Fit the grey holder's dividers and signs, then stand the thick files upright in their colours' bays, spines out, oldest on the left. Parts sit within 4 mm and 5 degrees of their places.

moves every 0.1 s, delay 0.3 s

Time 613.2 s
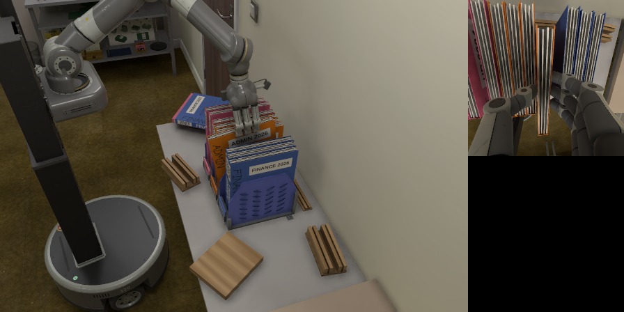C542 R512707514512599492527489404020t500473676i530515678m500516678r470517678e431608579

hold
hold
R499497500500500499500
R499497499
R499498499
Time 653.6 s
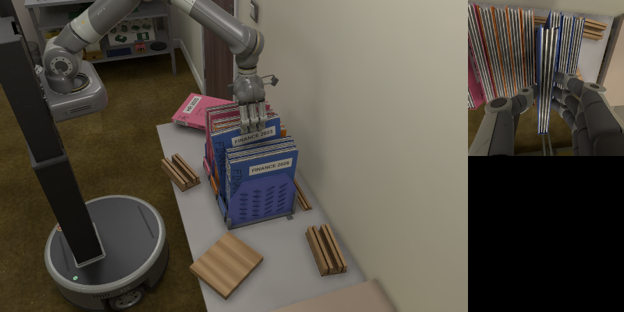C542 R516699507506599489529487405019t500476676i530519679m500519678r470519678e430603565

R494513500501500498500
R496506500
R497499499
hold
hold
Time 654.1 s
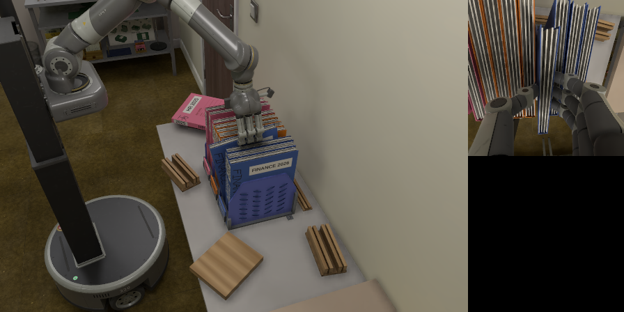C542 R514710507509599491528488405019t500476676i530519679m500519678r470519678e431604564

hold
R498497501
hold
R499498501
R499499500
R499499500501500500500
R500503499t500517493i500493497m500490496r500492497
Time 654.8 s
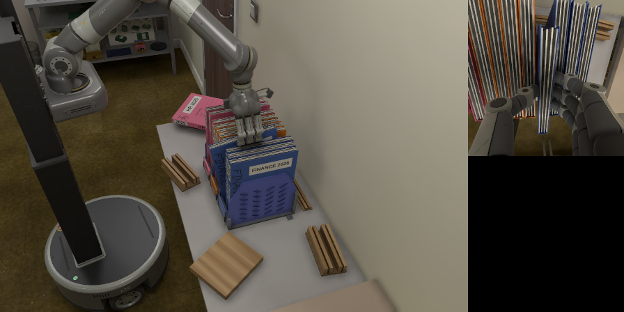C542 R514710507509599491528488405019t500476676i530519679m500519678r470519678e431604564

Rt500506498i500497499m500496499r500497499
R499502500t500499500i500501500m500501500r500501500
Rt500498500i500502500m500502500r500502500
Rt500497500i500503500m500503500r500503500
Rt500495501i500504500m500504500r500504500
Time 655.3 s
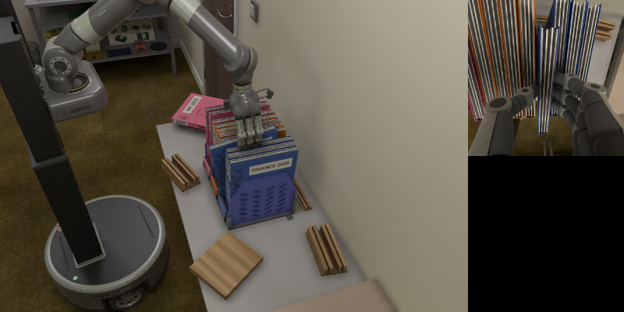C542 R514710506509599492528490405021t500476676i530520679m500520679r470520678e431605563

hold
Rt500495501
hold
Rt500495501
hold
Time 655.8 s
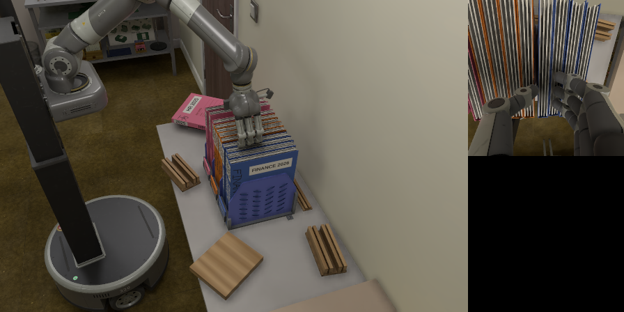C542 R514710506510599492528489405028t500473676i530524679m500525679r470525678e431604563

R499501502t500496500
R499499502t500496500
hold
Rt500501500i500502499m500501499r500501499
Rt500503500
Rt500504500r500501500
